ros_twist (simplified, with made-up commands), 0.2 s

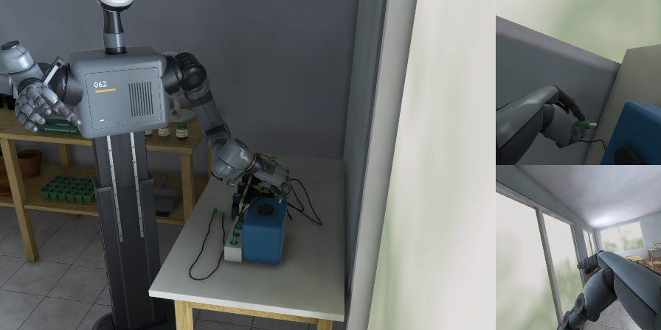R 504 -207 636, 72 51 -47, 69 -58 44, 96, tips 17 -13 122, 29 106 123, 6 107 125, -18 107 121. L 368 425 245, -29 48 -83, -75 -65 -11, 0, tips 15 -36 123, 25 -58 124, 6 -45 64, -14 -43 56. Base. Camera 1576 -243 997, -82 37 -43, 41 91 1

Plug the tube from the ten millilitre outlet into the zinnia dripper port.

right_twist: {linear: {x: 0.000, y: 0.000, z: 0.000}, angular: {x: 0.00, y: 0.00, z: 0.00}}
right_gripper: {position: 0.096}
right_thumb: {thumb_x: 0.000, thumb_y: 0.000, thumb_z: 0.000}
right_index: {index_x: 0.000, index_y: 0.000, index_z: 0.000}
right_middle: {middle_x: 0.000, middle_y: 0.000, middle_z: 0.000}
right_ring: {ring_x: 0.000, ring_y: 0.000, ring_z: 0.000}
left_twist: {linear: {x: -0.175, y: -0.011, z: 0.023}, angular: {x: 0.67, y: 0.11, z: -0.17}}
left_gripper: {position: 0.000}
left_thumb: {thumb_x: 0.000, thumb_y: 0.000, thumb_z: 0.000}
left_index: {index_x: 0.000, index_y: 0.000, index_z: 0.000}
left_middle: {middle_x: 0.000, middle_y: 0.000, middle_z: 0.000}
left_ring: {ring_x: 0.000, ring_y: 0.000, ring_z: 0.000}
cmd_vel: {linear: {x: 0.000, y: 0.000}, angular: {z: 0.00}}
